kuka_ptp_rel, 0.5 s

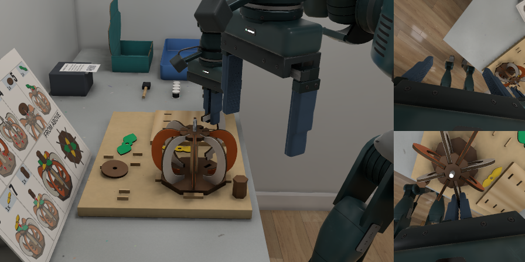R joints 69 75 -74 130 -97 90 39, 334 -290 151, 0 0 -100, 27 -96 0, 5. L joints 111 22 -94 76 -72 99 -125, 512 94 339, 0 0 -100, 0 -100 0, 110. Torso joints 416. Base. Camera 820 475 563, -45 -77 -44, -87 50 2

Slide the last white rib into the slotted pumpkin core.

R: PTP_REL {A1 -0.76, A2 -0.47, A3 -0.30, A4 -0.44, A5 -0.90, A6 -0.92, A7 0.46}
R: GRIP(0.5)
L: PTP_REL {A1 -0.03, A2 -0.02, A3 -0.01, A4 -0.11, A5 -0.01, A6 0.00, A7 -0.09}
